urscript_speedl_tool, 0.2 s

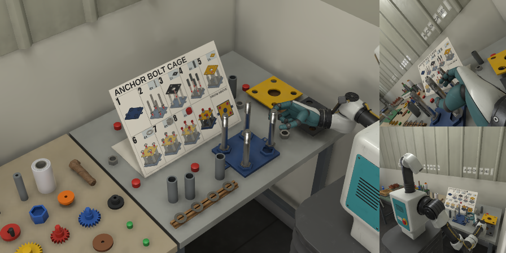R 256 1113 1289, -85 10 -52, -53 -20 82, 36, tips 15 22 124, 24 74 125, 6 74 126, -10 40 66, -21 39 59. Base. Camera 1237, -1 66 75, 100 2 0

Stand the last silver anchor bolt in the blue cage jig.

speedl(in_tool([0.040, 0.006, -0.084, 0.00, 0.00, 0.00]), a=5)
rq_move(149)
set_thumb([0.000, 0.000, 0.000])
set_index([0.000, 0.000, 0.000])
set_middle([0.000, 0.000, 0.000])
set_ring([0.000, 0.000, 0.000])
set_little([0.000, 0.000, 0.000])
set_base([0.000, 0.000, 0.00])
